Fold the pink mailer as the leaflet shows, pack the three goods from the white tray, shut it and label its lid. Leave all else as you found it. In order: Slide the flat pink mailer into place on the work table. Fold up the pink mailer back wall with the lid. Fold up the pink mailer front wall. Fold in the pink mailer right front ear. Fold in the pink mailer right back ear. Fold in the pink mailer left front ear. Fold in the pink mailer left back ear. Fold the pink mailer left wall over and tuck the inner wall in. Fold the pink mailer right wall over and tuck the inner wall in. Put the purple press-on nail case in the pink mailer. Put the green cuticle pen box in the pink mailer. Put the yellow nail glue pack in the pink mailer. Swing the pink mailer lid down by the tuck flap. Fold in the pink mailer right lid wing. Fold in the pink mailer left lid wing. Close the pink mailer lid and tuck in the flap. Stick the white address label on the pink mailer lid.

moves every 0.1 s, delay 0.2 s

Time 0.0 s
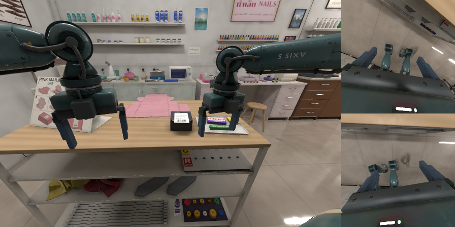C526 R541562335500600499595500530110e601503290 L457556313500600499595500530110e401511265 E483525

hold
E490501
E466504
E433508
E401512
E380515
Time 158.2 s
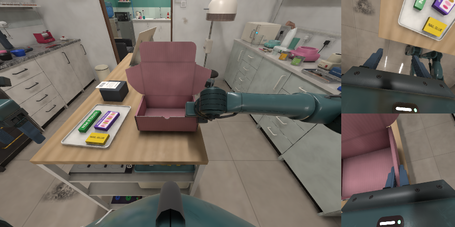C542 R529593347501577564600500499009e603548298 L399577301500600501600500501080e368544236 E500541

R500506499
hold
hold
hold
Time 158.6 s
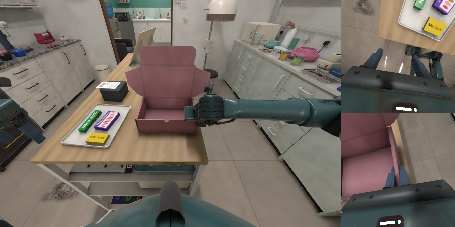C542 R528596347500575566600501499009e602550299 L399577301500600501600500501080e368544237 E500541

L507503512500501500500
L515507525500502500500
L522510535500503500500
L525511541500504500500
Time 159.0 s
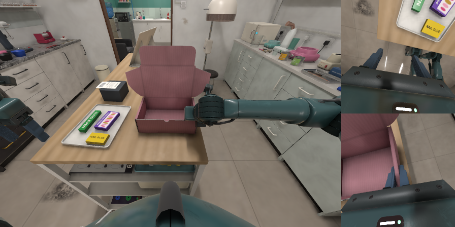C541 R528596347500575566600501499009e602550299 L401578305500600501600500500080e368543238 E500541

L526512543500505500500e514475545
L526512543500504500500e518479546
L526511543500504500500e520485544
L527512543500504500500e523489543
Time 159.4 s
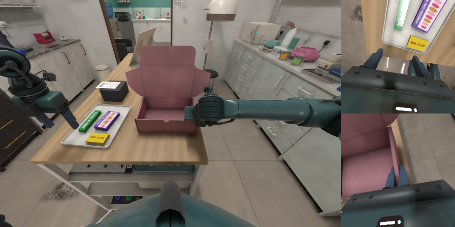C542 R528596347500575566600501499009e602550299 L412584322500600500600500493080e372533256 E500541

L527512543501504500500e526492542
L526511542501504500500e528497540
L522509536501504500500e526499533
L518508529500503500500e523499526
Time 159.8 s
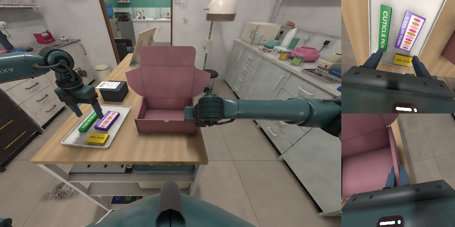C542 R528596347500575566600501499009e602550299 L424589341500600500599500488080e382528276 E500541

L510504516e513500514
L503502506501501500500
L500500501
hold
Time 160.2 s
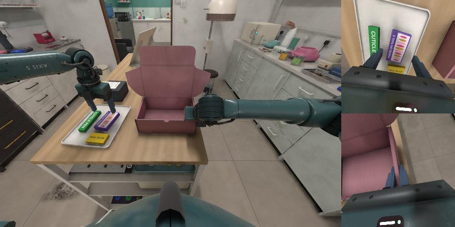C542 R528596347500575566600501499009e602550299 L430592351500600499599500484080e392527287 E500541

hold
hold
L500512501500501500500
L500524501500503500500
L500528501
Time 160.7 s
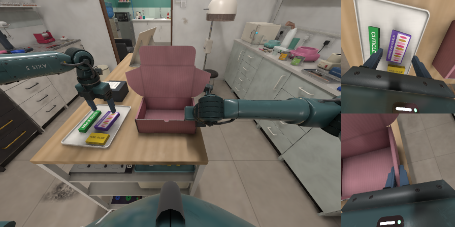C542 R528596347500575566600501499009e602550299 L430592351500600500599500484080e391527287 E500541

L499524501
L499519500
L500514500
L500507500
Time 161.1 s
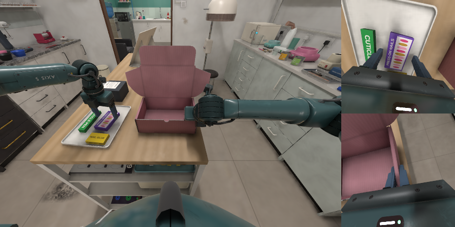C542 R528596347500575566600501499009e602550299 L430602351500600500598500481080e392532288 E500541

hold
hold
L500500501500500500497
hold
L501500500500500500497
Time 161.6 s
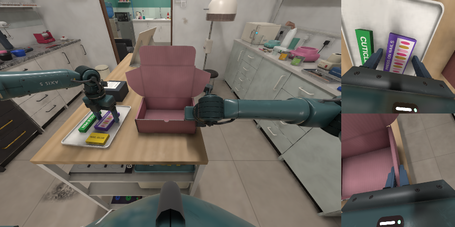C542 R528596347500575566600501499009e602550299 L430606351500600500598500481080e392533289 E500541

L501500500500500500497
hold
L500501500500500500497
L500501500
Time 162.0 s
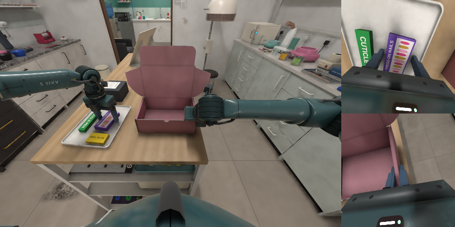C542 R528596347500575566600501499009e602550299 L430606351500600500598500481074e392533289 E500541

L499500500499500500497
hold
L500500501500500500497
hold
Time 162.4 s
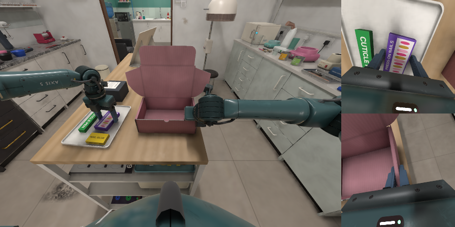C542 R528596347500575566600501499009e602550299 L430606351500600500598500481068e392533289 E500541

L501501500500500500497
hold
L500500500500501500497
hold
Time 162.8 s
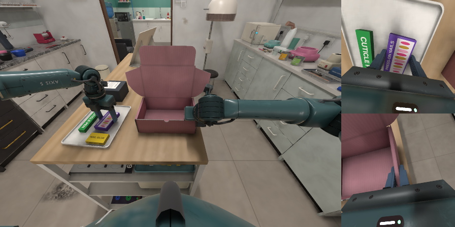C542 R528596347500575566600501499009e602550299 L430606351500600500598500481062e392534289 E500541

L500500501500500500497
hold
L500500500500500500497
hold
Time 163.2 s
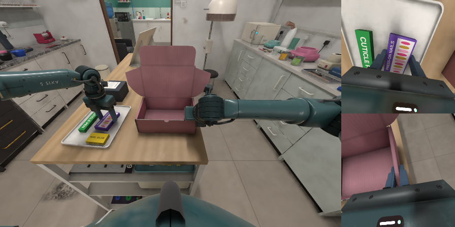C542 R528596347500575566600501499009e602550299 L430606351500600500598500481059e392534289 E500541

L500500500500500500497
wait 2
L500486500
L502471500
R501503500 L512462500500498500500e505482500
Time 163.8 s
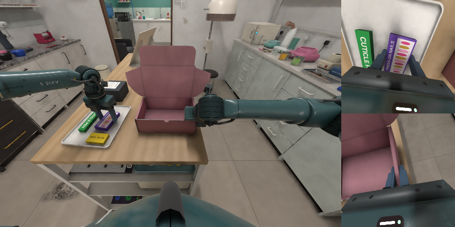C542 R528596347500575566600501499009e602550299 L430605351500600500598500481059e392534289 E500541

L524460500500497500500e511478504
L534461501500496500500
L539467500500495500500
L545477500499495500500
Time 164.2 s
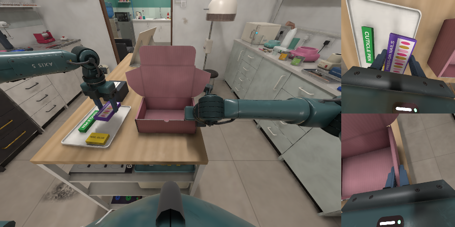C542 R528596347500575566600501499009e602550299 L437589351500600501599500483059e394527289 E500541

L549486499499496500500
L550493499500496500500
L552497499500496499500e532493516
L552501500500496499500e536495516
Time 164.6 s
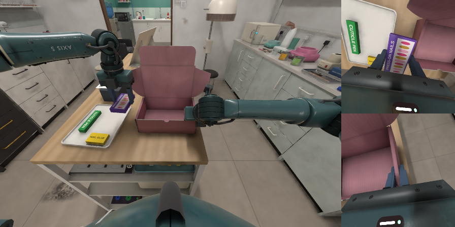C542 R528596347500575566600501499009e602550299 L457579351499600500600501490059e404521295 E500541

L550504502e537498515
L542516504500498500500
L533529506
L518540507
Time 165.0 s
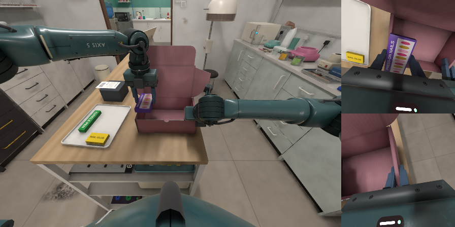C542 R528596347500575566600501499009e602550299 L479580351500600500600500495059e420519302 E500541

L505543506
L500537505
L499529504
L500521503
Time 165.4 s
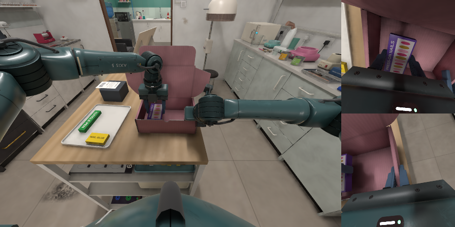C542 R528596347500575566600501499009e602550299 L486597353500600499600500497059e428527307 E500541

L500514501
L500507501
hold
hold
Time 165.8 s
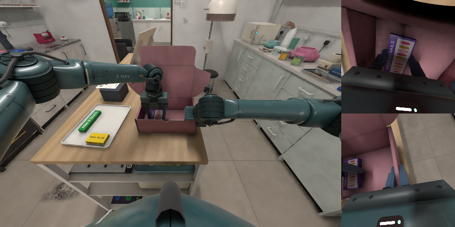C542 R528596347500575566600501499009e602550299 L486606354500600500600500496059e429532309 E500541

hold
L500500500500500500512
hold
hold
hold
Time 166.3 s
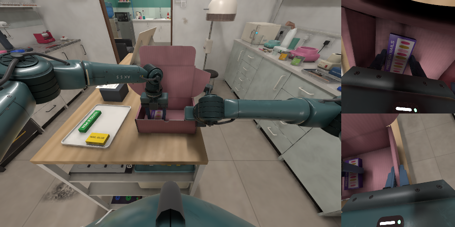C542 R528596347500575566600501499009e602550299 L486606354500600500600500496066e429532309 E500541

L500493500
L500480500
L500467500
L500458500e499477494
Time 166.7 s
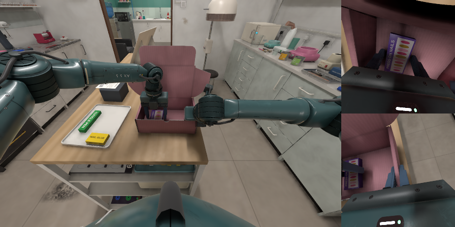C542 R528596347500575566600501499009e602550299 L486603354500600500600500496071e429532309 E500541

L493456499
L482461497
L469473495
L459487493
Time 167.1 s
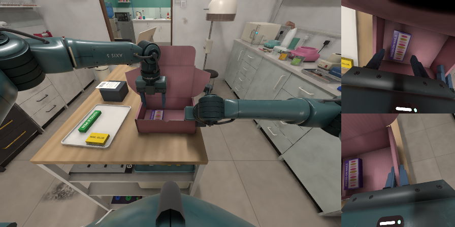C542 R528596347500575566600501499009e602550299 L483585354500600500600500496071e427523306 E500541

L454496494500500500497
L451499496e464498482
L451501498499500500497
L451502500
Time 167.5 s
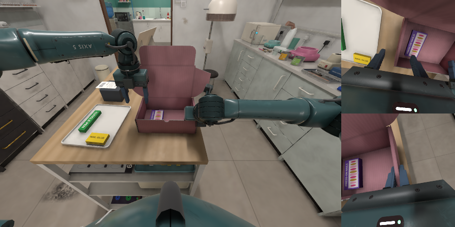C542 R528596347500575566600501499009e602550299 L465580351500600501600500496068e413520300 E500541

L452502501500500500497
L452503501
L452506501500500501497
L452511501
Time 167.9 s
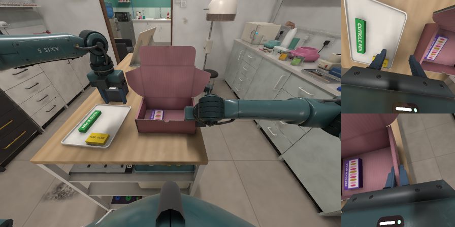C542 R528596347500575566600501499009e602550299 L444580351501600500600499496062e400522292 E500541

L454515500500501500497e482508485
L455519499e483508485
L460519498500500501497
L467516498
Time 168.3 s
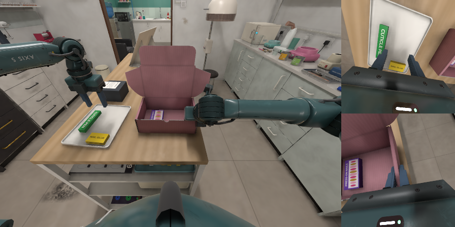C542 R528596347500576566600501499009e602550299 L423585351501600500600499495056e390525285 E500541

L477511499500500500497
L490505500500500500500
hold
hold
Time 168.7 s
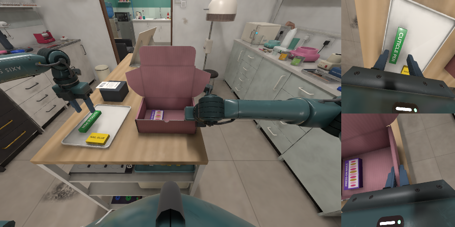C542 R528596347500576566600501499009e602550299 L410592350501600500600499495050e385530280 E500541

hold
hold
L500512501500503500497
L499524503500506500500
L499527502500505500500
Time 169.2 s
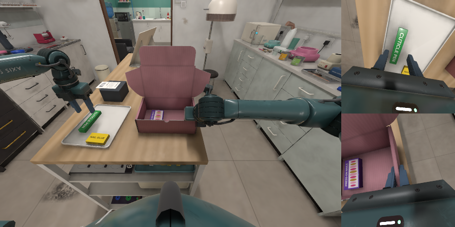C542 R528596347500575566600501499009e602550299 L410592350500600500600500495050e385530280 E500541

L500523501
L500519501
L500514501
L500507500
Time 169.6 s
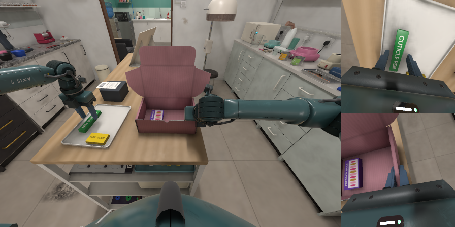C542 R528596347500576566600501499009e602550299 L410602350500600500599500489047e385534281 E500541

L500502500
hold
L500500500500500500497
hold
hold
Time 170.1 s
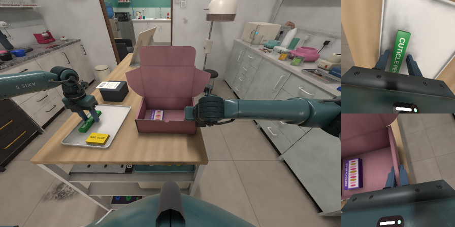C542 R528596347500576566600501499009e602550299 L410606351500600500599500489047e385535282 E500541

L500500501499500500497
hold
L500501500500500500497
hold
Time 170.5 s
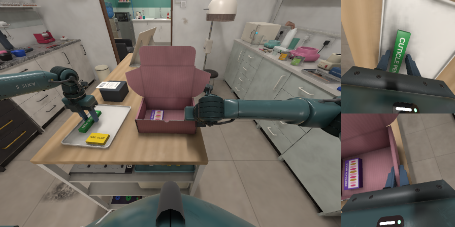C542 R528596347500576565600501499009e602550299 L410606351500600500599500489041e385535282 E500541

L500500500500500500497
hold
L500500501500500500497
hold
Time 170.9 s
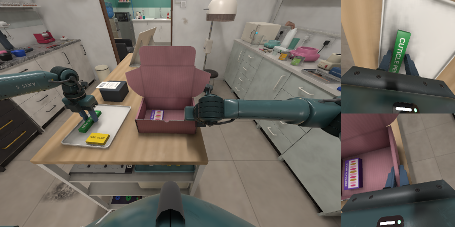C542 R528596347500576565600501499009e602550299 L410606351500600500599500489035e385535282 E500541

L500500500500500500497
hold
L500500500500500500497
hold
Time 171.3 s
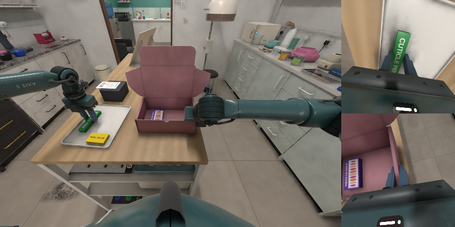C542 R528596347500576565600501499009e602550299 L410606351500600500599500489029e385535282 E500541

L500501500500500500497
hold
L500501500500500500497
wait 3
L501486500
L503471500
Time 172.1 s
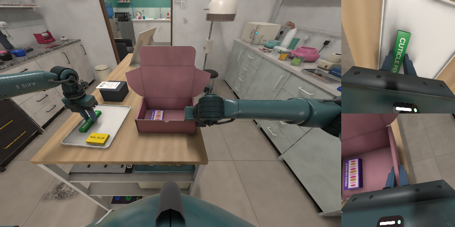C542 R528596347500576565600501499009e602550299 L410606351500600500599500489027e385535282 E500541

L515463501e505482502
L528465500500499500500
L540468501
L545474500500498500500
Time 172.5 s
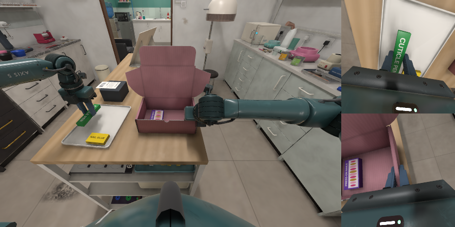C542 R528596347500576565600501499009e602550299 L415594351500600500599500489027e386531281 E500541

L547478500
L548481500499498500500
L550487499e524489517
L551493499500499499500e526489517
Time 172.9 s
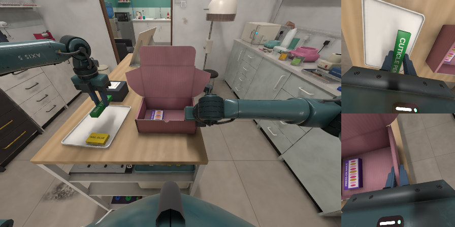C542 R528596347500576565600501499009e602550299 L434582351500600500600500492027e392525287 E500541

L551497499
L552498499500499500500
L552499499500498500500
L552499499
